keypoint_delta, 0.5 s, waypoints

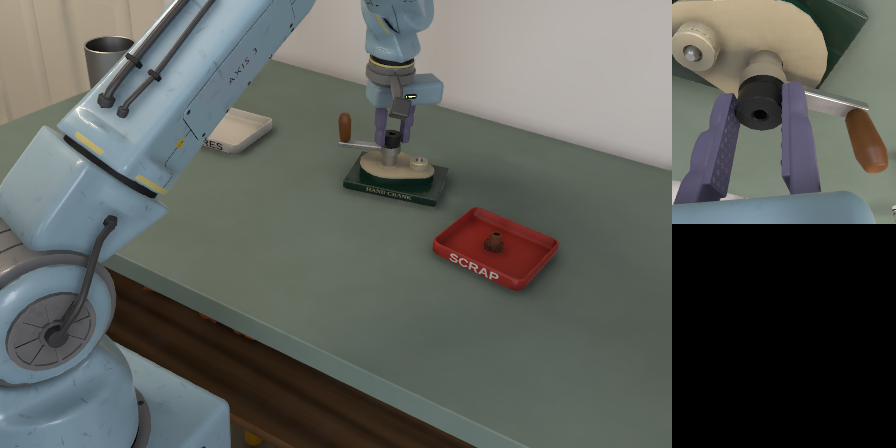R 97 448 915, 0 100 0, -95 0 -30, 28. Base. Camera 527, 3 55 83, 100 -6 0

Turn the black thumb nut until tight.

R504501515486500453518500545 B500500500
